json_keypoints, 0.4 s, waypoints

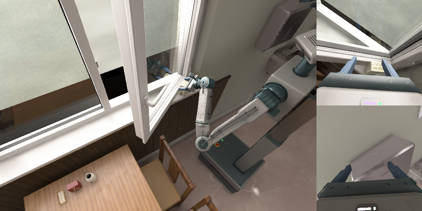R 324 -463 1556, 85 -29 -44, -45 -82 -34, 110. L 532 394 1173, 79 11 -61, 32 -91 25, 76. Camera -18 1076 2074, 46 -38 -80, -63 -78 2
{"right": {"points": [221.3, -428.5, 1608.8, 353.0, -409.5, 1578.4, 294.1, -516.7, 1534.3]}, "left": {"points": [437.6, 381.1, 1246.4, 547.3, 349.9, 1185.6, 516.7, 437.6, 1161.2]}}

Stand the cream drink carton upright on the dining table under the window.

{"right": {"points": [221.0, -429.8, 1608.3, 352.7, -410.8, 1578.1, 293.8, -517.9, 1533.8]}, "left": {"points": [443.4, 315.7, 1210.8, 541.8, 292.0, 1130.4, 512.3, 383.2, 1124.8]}}
